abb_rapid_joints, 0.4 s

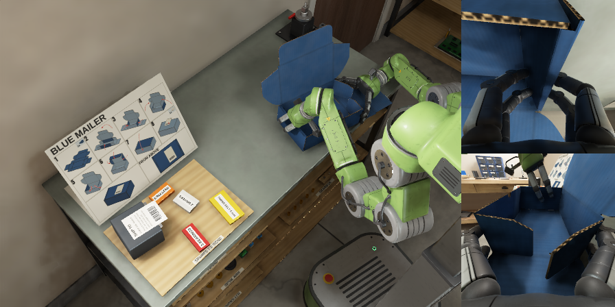R joints 19 17 25 29 123 -133 24, 517 -100 36, -3 98 -18, 100 4 5, 126, tips 19 -89 136, 18 89 137, -18 88 137, -18 -92 135. L joints -12 -27 62 75 25 -100 -46, 538 125 53, 46 0 -89, -3 100 -1, 25, tips 18 20 145, 18 -22 145, -18 -17 145, -18 18 145. Torso joints 738. Base. Camera -193 823 1338, 47 -29 -83, -53 -85 0
T_ROB_R: MoveAbsJ [18.6,16.9,25.2,29.3,122.6,-133.4,23.6], vmax, fine, tool0;
T_ROB_R: g_MoveTo 126.1;
T_ROB_R: Set_thumb [18.5,-89.2,135.9];
T_ROB_R: Set_index [18.4,89.2,136.5];
T_ROB_R: Set_middle [-18.4,88.1,136.5];
T_ROB_R: Set_ring [-18.4,-91.8,135.0];
T_ROB_L: MoveAbsJ [-12.2,-27.3,62.4,74.6,24.8,-99.6,-45.8], vmax, fine, tool0;
T_ROB_L: g_MoveTo 25.1;
T_ROB_L: Set_thumb [18.4,19.5,145.2];
T_ROB_L: Set_index [18.4,-21.5,145.5];
T_ROB_L: Set_middle [-18.4,-16.6,144.8];
T_ROB_L: Set_ring [-18.4,17.7,145.0];
Set_torso [738.4];
Set_base [0.0,0.0,0.0];

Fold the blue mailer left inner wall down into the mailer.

T_ROB_R: MoveAbsJ [18.6,17.0,25.2,29.2,122.6,-133.5,23.6], vmax, fine, tool0;
T_ROB_R: Set_thumb [18.4,-87.0,137.0];
T_ROB_R: Set_index [18.4,85.5,138.4];
T_ROB_R: Set_middle [-18.4,87.9,137.0];
T_ROB_R: Set_ring [-18.4,-92.3,134.9];
T_ROB_L: MoveAbsJ [-12.2,-27.4,62.4,74.7,24.7,-99.5,-45.9], vmax, fine, tool0;
T_ROB_L: g_MoveTo 3.8;
T_ROB_L: Set_thumb [18.4,13.1,143.6];
T_ROB_L: Set_index [18.4,-8.4,142.3];
T_ROB_L: Set_middle [-18.4,-7.8,142.4];
T_ROB_L: Set_ring [-18.4,7.5,141.8];
